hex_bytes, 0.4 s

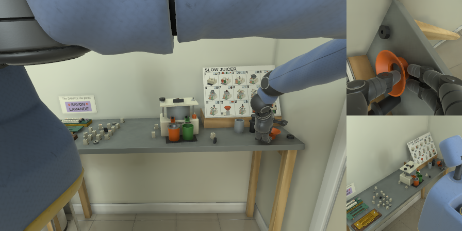R 437 395 806, 43 75 51, -54 66 -52, 11, tips 0 -18 176, 15 15 178, -15 16 178. Base. Camera 426, -1 33 94, 100 4 0

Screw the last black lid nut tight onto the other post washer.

7FE809740800800800E8E800800800800800800800800800800800800
